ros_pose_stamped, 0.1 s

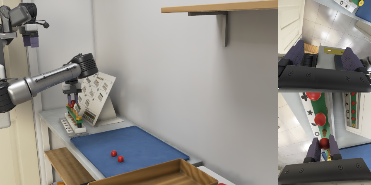R 481 62 148, 0 0 -100, 96 -27 0, 24. L 309 140 468, 0 0 -100, 0 -100 0, 94. Base. Camera -292 -1592 596, 58 78 -22, 80 -60 -3
right_pose: {position: {x: 0.4810, y: 0.0620, z: 0.1481}, orientation: {x: 0.798, y: 0.603, z: -0.001, w: 0.000}}
right_gripper: {position: 0.0237}
left_pose: {position: {x: 0.3092, y: 0.1404, z: 0.4683}, orientation: {x: 1.000, y: 0.000, z: 0.000, w: 0.000}}
left_gripper: {position: 0.0940}
base: {forward: 0.0000, left: 0.0000, turn_left: 0.000}

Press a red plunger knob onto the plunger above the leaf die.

right_pose: {position: {x: 0.4810, y: 0.0620, z: 0.1411}, orientation: {x: 0.797, y: 0.603, z: -0.001, w: 0.000}}
right_gripper: {position: 0.0005}
left_pose: {position: {x: 0.3092, y: 0.1403, z: 0.4683}, orientation: {x: 1.000, y: 0.000, z: 0.000, w: 0.000}}
